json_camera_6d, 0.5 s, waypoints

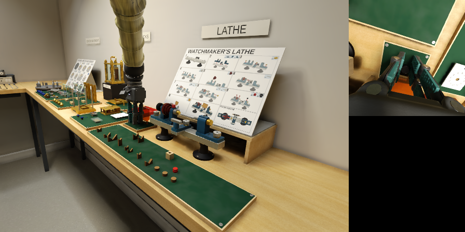R -176 14 902, -3 96 28, -69 -23 69, 21. Base. Camera 305, 3 -96 -29
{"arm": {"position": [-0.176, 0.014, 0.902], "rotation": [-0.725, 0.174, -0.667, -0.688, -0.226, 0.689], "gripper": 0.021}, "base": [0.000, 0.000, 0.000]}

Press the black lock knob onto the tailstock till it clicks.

{"arm": {"position": [-0.174, 0.004, 0.895], "rotation": [-0.725, 0.175, -0.666, -0.688, -0.227, 0.689], "gripper": 0.000}, "base": [0.000, 0.000, 0.001]}
